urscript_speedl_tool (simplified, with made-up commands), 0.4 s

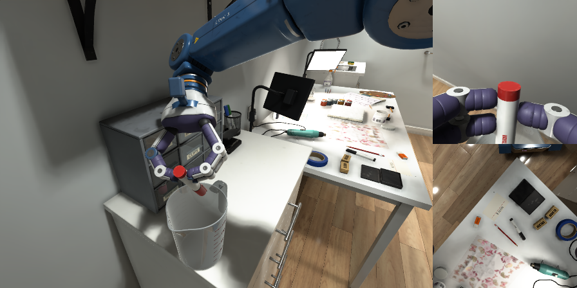R 838 37 689, 0 100 0, -98 0 -20, 126, tips 0 -75 146, 12 74 147, -12 74 147. L -49 196 229, -1 62 -79, -99 12 11, 14, tips 0 18 130, 12 -13 130, -12 -13 131. Camera 438, -1 50 87, 100 1 0

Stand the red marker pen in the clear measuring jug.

right: speedl(in_tool([0.000, 0.000, 0.000, 0.00, 0.00, 0.00]), a=5)
right: rq_move(0)
right: set_thumb([0.000, 0.000, 0.000])
right: set_index([0.000, 0.000, 0.000])
right: set_middle([0.000, 0.000, 0.000])
left: speedl(in_tool([-0.137, 0.018, 0.066, 0.00, 0.00, 0.00]), a=5)
left: rq_move(234)
left: set_thumb([0.000, 0.000, 0.000])
left: set_index([0.000, 0.000, 0.000])
left: set_middle([0.000, -0.002, 0.000])
